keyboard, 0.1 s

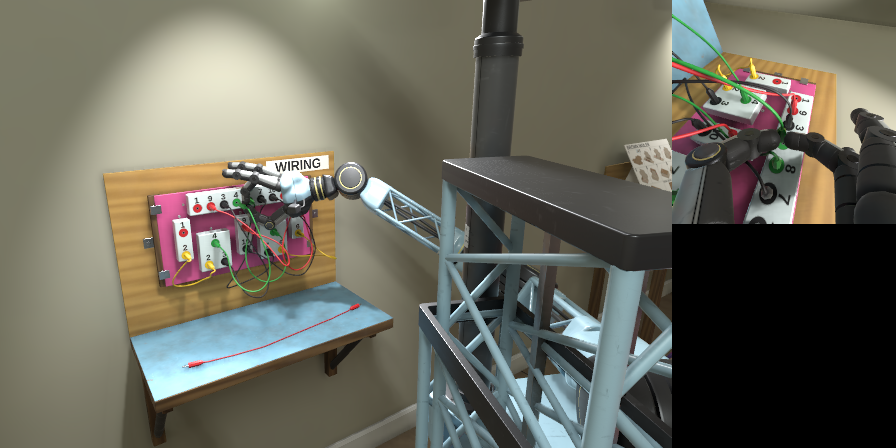R -235 281 1110, -98 20 2, -21 -97 -13, 4, tips 0 -17 159, 30 96 176, 0 10 160, -30 95 176. Base. Camera 1342, 0 29 96, 100 1 0

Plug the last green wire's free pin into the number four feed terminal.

> x4
